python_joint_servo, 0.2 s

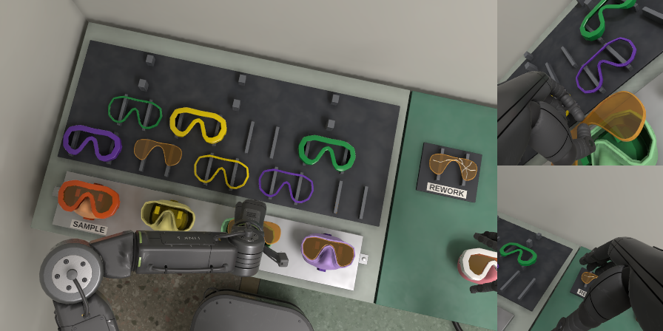R joints 129 83 -109 109 -75 62 -146, 482 -318 293, -2 46 -89, 100 3 0, 81, tips 12 -9 104, 18 87 105, 3 88 106, -10 88 102, -23 85 88. L joints 105 36 -114 118 66 -68 89, 474 92 98, -19 0 -98, -98 -1 19, 1, tips 15 -29 91, 15 -47 92, 5 -38 53, -8 -34 48, -18 -34 44. Torso joints 653. Base. Camera 446 114 1146, 14 2 -99, 21 -98 1
right.servo_j([2.244, 1.456, -1.911, 1.911, -1.303, 1.079, -2.549])
right.gripper.move(0.081)
right.move_thumb(0.012, -0.009, 0.104)
right.move_index(0.018, 0.087, 0.105)
right.move_middle(0.003, 0.088, 0.106)
right.move_ring(-0.010, 0.088, 0.102)
right.move_little(-0.023, 0.085, 0.088)
left.servo_j([1.834, 0.628, -1.998, 2.062, 1.148, -1.191, 1.558])
left.gripper.move(0.001)
left.move_thumb(0.015, -0.029, 0.091)
left.move_index(0.015, -0.047, 0.092)
left.move_middle(0.005, -0.038, 0.053)
left.move_ring(-0.008, -0.034, 0.048)
left.move_little(-0.018, -0.034, 0.044)
torso.move(0.653)
base.move(0.000, 0.000, 0.000)

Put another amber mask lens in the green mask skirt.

right.servo_j([2.244, 1.456, -1.912, 1.910, -1.305, 1.078, -2.549])
right.move_index(0.018, 0.086, 0.105)
right.move_ring(-0.010, 0.089, 0.102)
right.move_little(-0.023, 0.086, 0.087)
left.servo_j([1.844, 0.667, -2.003, 2.091, 1.164, -1.200, 1.535])
left.gripper.move(0.000)
left.move_thumb(0.015, -0.036, 0.087)
left.move_index(0.017, -0.039, 0.087)
left.move_middle(0.005, -0.037, 0.053)
left.move_ring(-0.008, -0.035, 0.048)
left.move_little(-0.017, -0.034, 0.044)
